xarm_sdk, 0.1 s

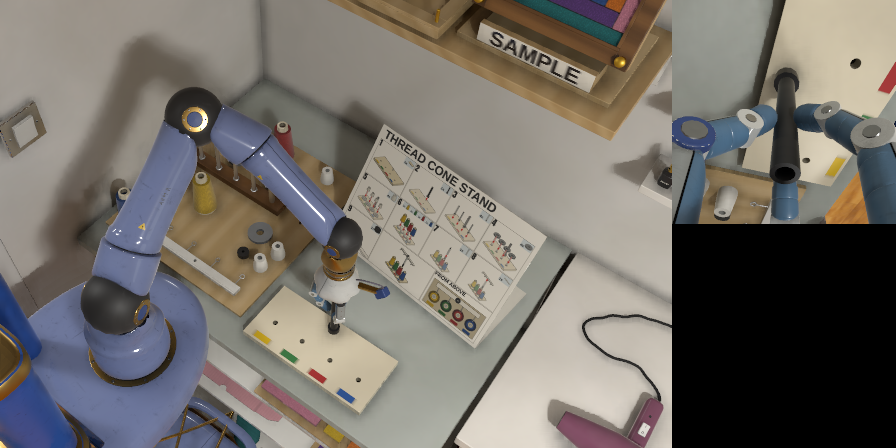R 379 -236 109, 1 2 -100, -97 23 -1, 13, tips 0 -14 146, 13 9 147, -11 7 146. Base. Camera -275 -647 1439, 50 32 -80, 59 -81 4
arm.set_servo_cartesian([379.1, -235.9, 108.7, -179.6, 1.2, -103.3])
arm.set_gripper_position(77)
arm.move_thumb(0.0, -14.2, 146.3)
arm.move_index(13.3, 8.5, 146.8)
arm.move_middle(-11.0, 7.5, 146.0)
base.move(0.0, 0.0, 0.0)

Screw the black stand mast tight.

arm.set_servo_cartesian([379.0, -235.1, 108.1, -179.6, 1.1, -79.6])
arm.set_gripper_position(91)
arm.move_thumb(0.0, -15.7, 146.3)
arm.move_index(14.2, 8.5, 146.8)
arm.move_middle(-12.3, 8.1, 146.0)
